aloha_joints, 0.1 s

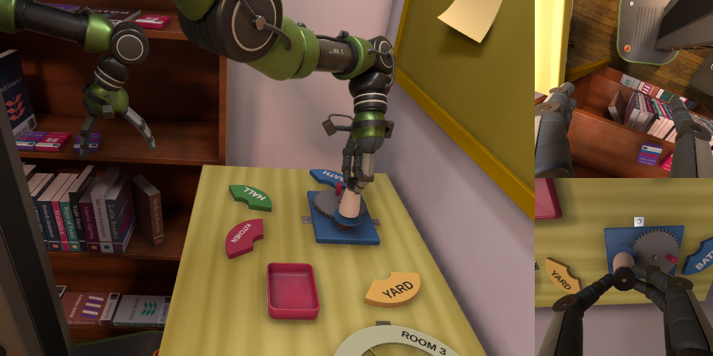R joints -26 31 49 -31 -104 -54, 567 -46 933, -1 2 -100, 20 98 2, 21, tips 0 -21 145, 12 18 146, -12 18 146. L joints 0 -46 121 0 -109 0, 107 221 913, 10 0 -100, -100 0 -10, 126, tips 0 75 145, 12 -74 147, -12 -74 147. Torso joints 815. Camera 174 -642 1339, 28 81 -51, 96 -28 7
[0.005, -0.807, 2.106, -0.002, -1.899, -0.006, 1.00, 0.000, 0.075, 0.145, 0.012, -0.074, 0.147, -0.012, -0.074, 0.147, -0.446, 0.543, 0.850, -0.537, -1.819, -0.942, 0.17, 0.000, -0.021, 0.145, 0.012, 0.018, 0.146, -0.012, 0.018, 0.146, 0.815]

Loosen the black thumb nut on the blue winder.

[0.009, -0.808, 2.106, -0.005, -1.898, -0.011, 1.00, 0.000, 0.075, 0.145, 0.012, -0.074, 0.147, -0.012, -0.074, 0.147, -0.484, 0.380, 1.112, -0.697, -1.527, -1.499, 0.05, 0.000, -0.005, 0.140, 0.012, 0.009, 0.143, -0.012, 0.008, 0.143, 0.815]
